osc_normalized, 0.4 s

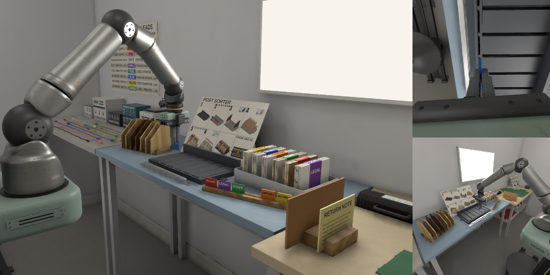R 593 181 927, 0 0 -100, 99 11 0, 3. Base. Camera -142 -975 1238, 60 77 -21, 79 -61 0

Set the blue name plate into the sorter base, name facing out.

[-0.055, 0.594, -0.054, 0.004, -0.006, -0.090, 1.00, 0.000, 0.000, 0.000]
